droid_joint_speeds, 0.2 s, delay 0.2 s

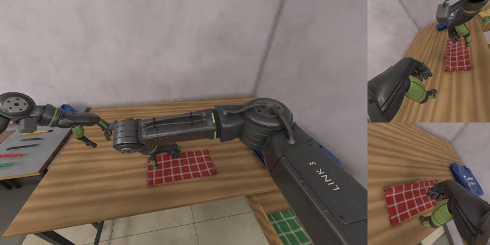R joints 99 -6 -97 89 71 -106 128, 453 70 905, 0 0 -100, 81 -59 0, 56, tips 15 11 125, 21 82 125, 4 83 126, -12 82 122, -27 85 109. L joints 73 72 -60 96 115 -66 -30, 488 295 966, 2 -20 -98, -63 76 -17, 34, tips 15 -22 124, 21 -71 125, 4 -72 126, -13 -72 122, -28 -73 109. Torso joints 333. Base. Head 0 36. Camera 118 -7 1318, 80 0 -59, 0 -100 -1

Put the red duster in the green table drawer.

[-0.01, 0.04, -0.01, 0.00, -0.01, 0.03, -0.03, 0.42, 0.000, 0.000, 0.000, 0.000, 0.000, 0.000, 0.000, 0.000, 0.000, 0.000, 0.000, 0.000, 0.000, 0.000, 0.000, 0.02, -0.06, -0.02, -0.03, -0.04, -0.01, 0.03, 0.64, 0.000, 0.000, 0.000, 0.000, 0.000, 0.000, 0.000, 0.000, 0.000, 0.000, 0.000, 0.000, 0.000, 0.000, 0.000, 0.000, 0.010, 0.197, -0.58, 0.00, 0.00]
